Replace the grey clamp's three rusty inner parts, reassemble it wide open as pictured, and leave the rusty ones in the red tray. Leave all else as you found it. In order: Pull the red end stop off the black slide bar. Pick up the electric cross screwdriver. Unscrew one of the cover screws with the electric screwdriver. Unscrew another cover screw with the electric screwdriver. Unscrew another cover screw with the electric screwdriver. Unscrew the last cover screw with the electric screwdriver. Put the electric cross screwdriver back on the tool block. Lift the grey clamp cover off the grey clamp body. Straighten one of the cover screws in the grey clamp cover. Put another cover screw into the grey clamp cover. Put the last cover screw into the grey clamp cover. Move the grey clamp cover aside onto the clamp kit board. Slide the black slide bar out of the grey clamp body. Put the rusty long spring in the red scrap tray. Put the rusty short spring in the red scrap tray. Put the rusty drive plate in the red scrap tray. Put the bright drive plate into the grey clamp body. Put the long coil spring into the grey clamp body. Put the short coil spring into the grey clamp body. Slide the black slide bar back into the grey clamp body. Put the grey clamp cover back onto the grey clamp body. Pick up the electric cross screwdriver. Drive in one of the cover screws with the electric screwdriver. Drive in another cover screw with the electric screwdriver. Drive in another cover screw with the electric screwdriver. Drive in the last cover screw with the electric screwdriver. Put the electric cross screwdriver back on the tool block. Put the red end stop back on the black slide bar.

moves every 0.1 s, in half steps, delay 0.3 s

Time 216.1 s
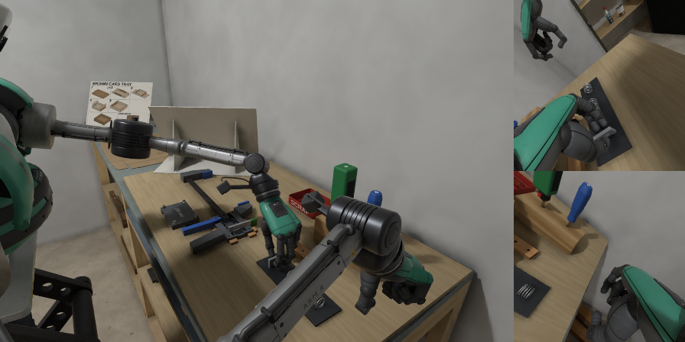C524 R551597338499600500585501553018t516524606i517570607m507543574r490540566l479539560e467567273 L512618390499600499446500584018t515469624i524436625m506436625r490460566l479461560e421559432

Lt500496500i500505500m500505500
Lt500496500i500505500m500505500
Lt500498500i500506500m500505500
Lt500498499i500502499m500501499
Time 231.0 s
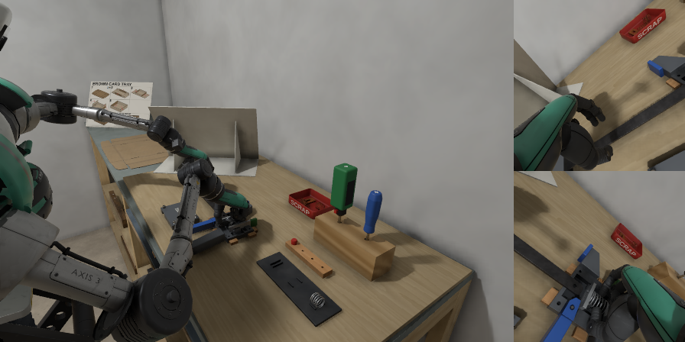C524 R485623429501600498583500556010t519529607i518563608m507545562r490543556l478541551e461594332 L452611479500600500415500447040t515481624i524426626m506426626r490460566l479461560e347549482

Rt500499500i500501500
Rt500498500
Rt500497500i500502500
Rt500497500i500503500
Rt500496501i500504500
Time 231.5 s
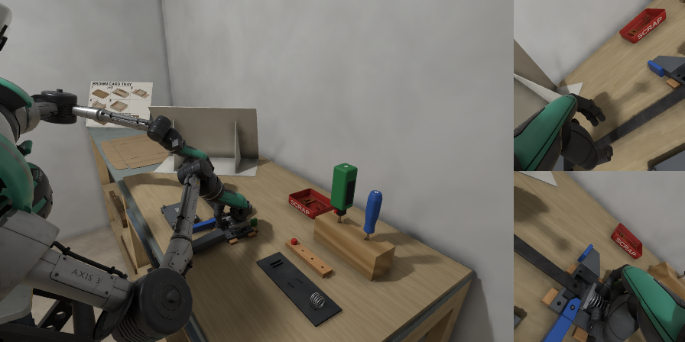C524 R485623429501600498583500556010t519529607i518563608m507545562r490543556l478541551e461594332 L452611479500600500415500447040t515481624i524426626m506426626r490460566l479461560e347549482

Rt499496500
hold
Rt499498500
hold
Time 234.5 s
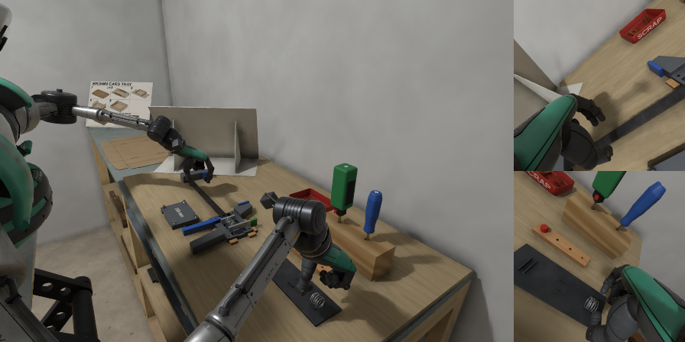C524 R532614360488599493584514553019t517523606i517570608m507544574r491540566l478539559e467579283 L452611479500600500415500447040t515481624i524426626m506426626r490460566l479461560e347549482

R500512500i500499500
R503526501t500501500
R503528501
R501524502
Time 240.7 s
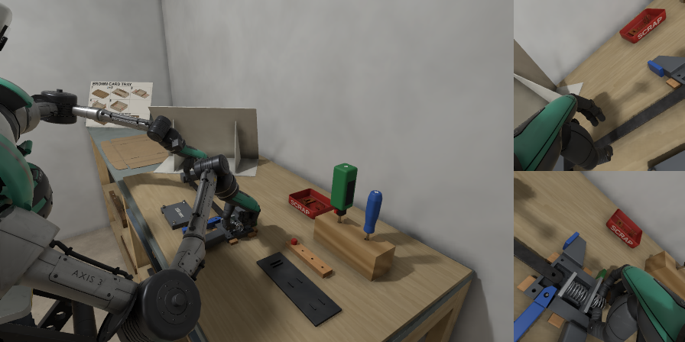C524 R490621420488599492583514554009t518529607i518563608m507544565r490542558l478541552e465591329 L452611479500600500415500447040t515481624i524426626m506426626r490460566l479461560e347549482

R500506500
hold
hold
hold
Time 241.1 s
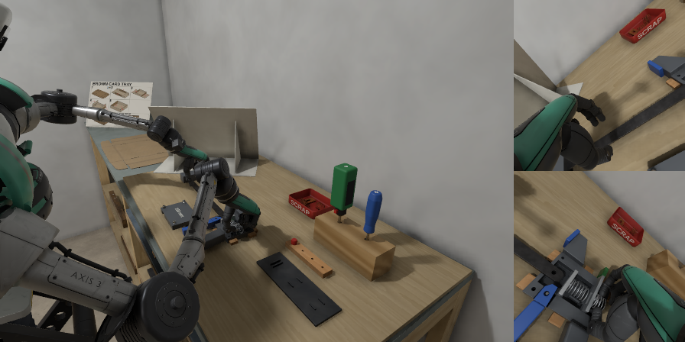C524 R490623420488599492583514554009t518529607i518563608m507544565r490542558l478541552e465592328 L452611479500600500415500447040t515481624i524426626m506426626r490460566l479461560e347549482

Ri501496499
Rt500501500i500499500
Rt500499500i500501500
Rt500498500
Rt500497500i500503500
Rt500497500
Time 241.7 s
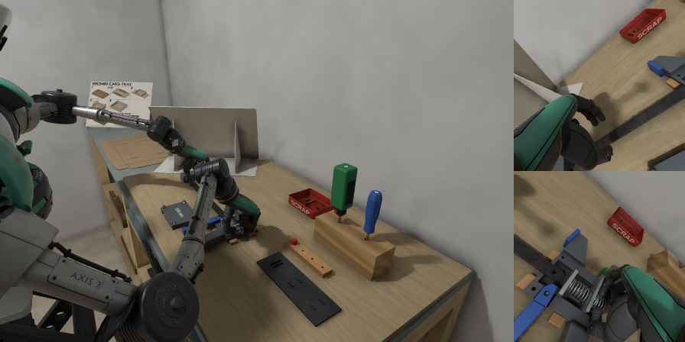C524 R490623420489599492583514554009t518529607i518563608m507544565r490542558l478541552e465592328 L452611479500600500415500447040t515481624i524426626m506426626r490460566l479461560e347549482

Ri499505500
Ri499505501
L500500500
Ri499504501
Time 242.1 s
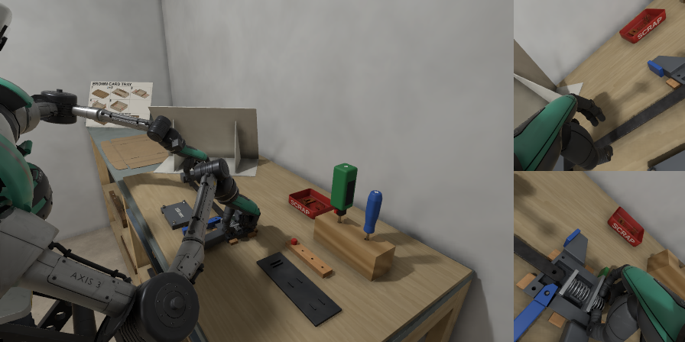C524 R490623420488599492583514554013t518526607i518565607m507544565r490542558l478541552e465592328 L452611479500600500415500447040t515481624i524426626m506426626r490460566l479461560e347549482

Ri499504501
hold
R502498499
R502482499
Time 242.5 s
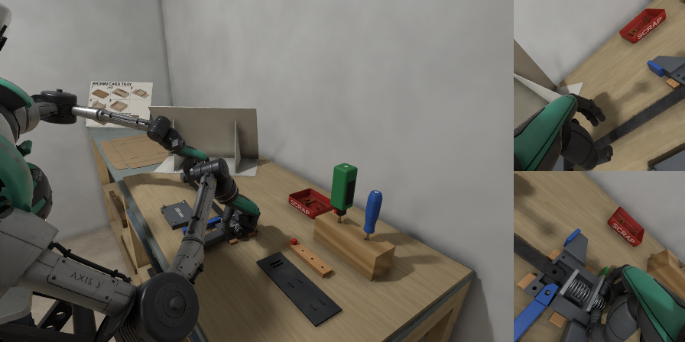C524 R490623420488599492583514554015t518525607i517567607m507544565r490542558l478541552e465592328 L451611479500600500415500447040t515481624i524426626m506426626r490460566l479461560e347549482

R502464499i500504502
R501454502i500501501m500500502r500499502l500499501
R498456501t499500500i500498500m500499505r500500503l500500503
R498472501m500500506r500499503l501498505
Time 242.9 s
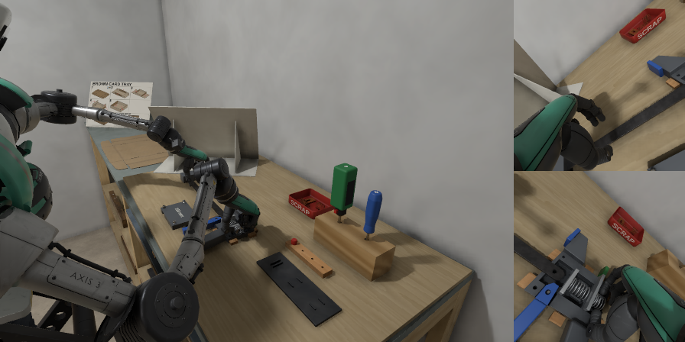C524 R490622420488599492583514554016t518525607i517569608m507544565r490542558l478541552e465591328 L451611479500600500415500447040t515481624i524426626m506426626r490460566l479461560e347549482

Ri500498499m500500506l500499503
Rr500500502
Rm499500503r500500502l500500502
R498500501t500502500i500497500r500500505l501499503
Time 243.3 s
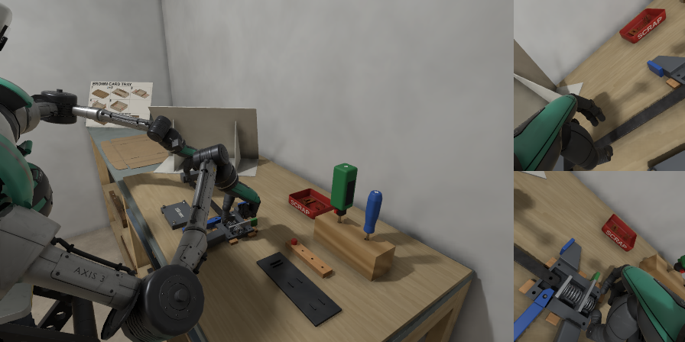C524 R490614420488599492583514554016t517525607i517569609m507543570r490541560l478540555e467589330 L452611479500600500415500447040t515481624i524426626m506426626r490460566l479461560e347549482

R489502516503500497500t501504500i501495500m500500501
R481504530505502491500t501504500i501495500
R474506540508502488500t500503500i500496500
R471504543509502490500t500502500i500498500
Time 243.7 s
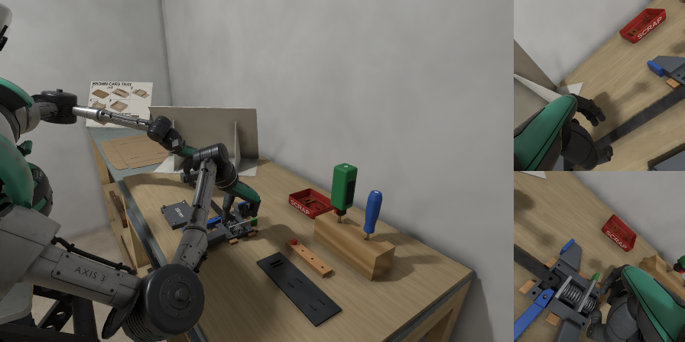C524 R490614420488599492583514554015t517526607i517568608m506544574r490540563l478539558e467589330 L452611479500600500415500447040t515481624i524426626m506426626r490460566l479461560e347549482

R471506539509500490500t500502500
R476508535507500490500t500500499i501497499
R484514523504500494500t500503498i501494498m500500498r500500498l500501498e494502511
R493516510t500500499i500499500m499500500r499500500l500501500e499500503
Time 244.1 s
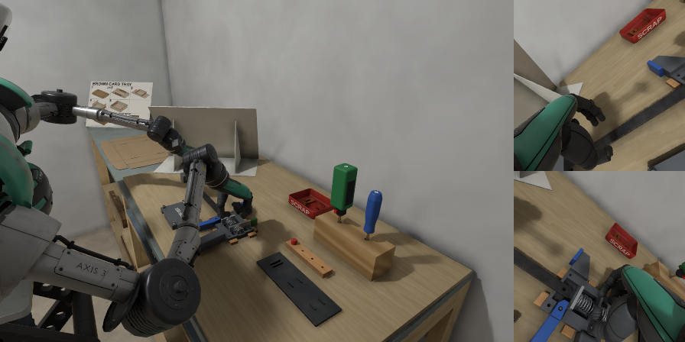C524 R486615428495600497584506554008t517530607i518563608m506543574r490540566l479539559e464590335 L452611479500600500415500447040t515481624i524426626m506426626r490460566l479461560e347549482

R501512502t500500501i499502501m500500501l500500501
R500508500m500500501r500500501
hold
R496500502
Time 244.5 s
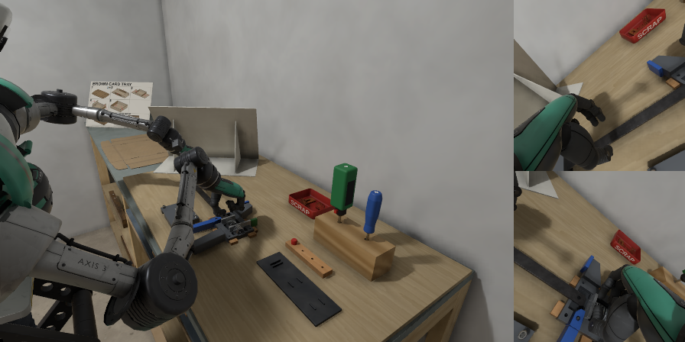C524 R482617433500600500584500554004t518532605i519559607m506543573r490540565l479539558e463591337 L452611479500600500415500447040t515481624i524426626m506426626r490460566l479461560e347549482

R497498503
R497498503
hold
R501500497
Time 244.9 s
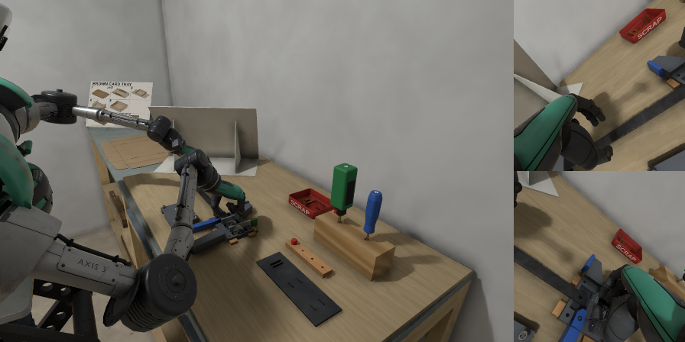C524 R482619434500600500584500554006t517532607i518562608m506543574r490540566l478539560e462591337 L452611479500600500415500447040t515481624i524426626m506426626r490460566l479461560e347549482

R504500494
R504500494
hold
R500498500
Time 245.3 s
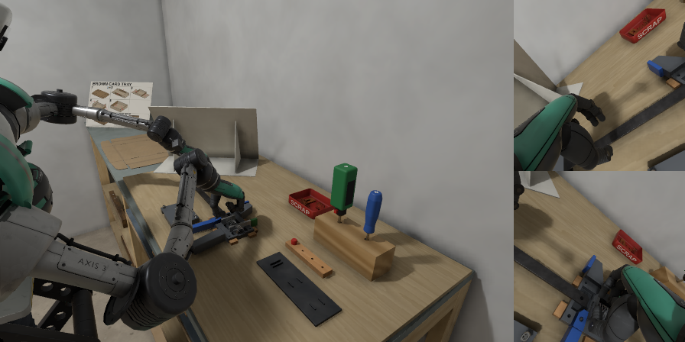C524 R482619434500600500584500554006t517531607i518562608m506543574r490540566l478539560e462591338 L452611479500600500415500447040t515481624i524426626m506426626r490460566l479461560e347549482

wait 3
R500502500
R500504500
R500506500
R500506500
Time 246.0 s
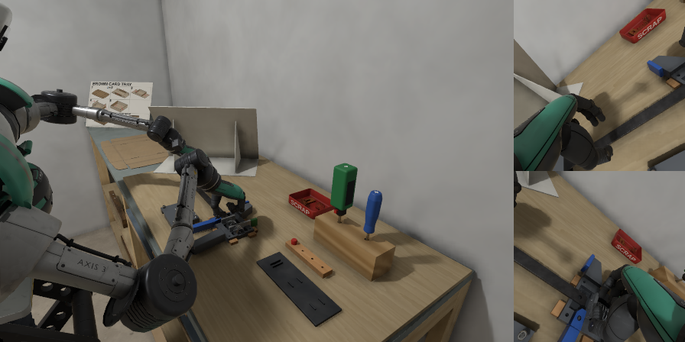C524 R482618433500600500584500554006t517531607i518562608m506543574r490540566l478539560e462591337 L452611479500600500415500447040t515481624i524426626m506426626r490460566l479461560e347549482

hold
hold
hold
R499502498
